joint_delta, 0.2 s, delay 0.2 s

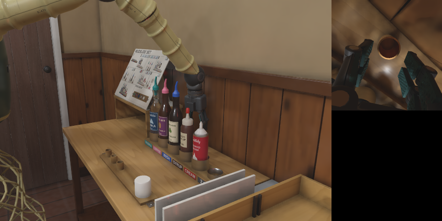R joints 113 17 17 74 -30 -39 -20, 919 -278 98, 10 6 -99, 54 -84 1, 54. Torso joints 713. Camera 364 -1266 481, 37 89 -26, 92 -39 -1

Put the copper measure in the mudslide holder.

R474496501485501512497500
